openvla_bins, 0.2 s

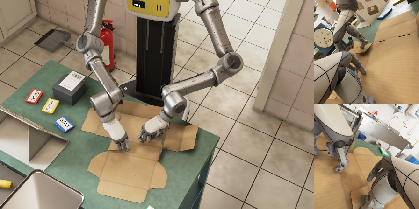R -151 184 1843, 9 67 73, 53 59 -61, 21, tips 15 24 122, 17 77 123, 6 47 80, -11 43 72. L -31 154 1892, -4 66 75, 88 -32 34, 39, tips 13 -13 128, 16 -89 129, 6 -47 80, -11 -43 71. Base. Camera 2362, 5 -66 -75

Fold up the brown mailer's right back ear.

128 128 128 128 128 128 54 128 128 128 128 128 128 128 128 128 128 128 128 128 128 128 128 128 128 60 128 128 128 128 128 128 128 128 128 128 128 128 128 128 128
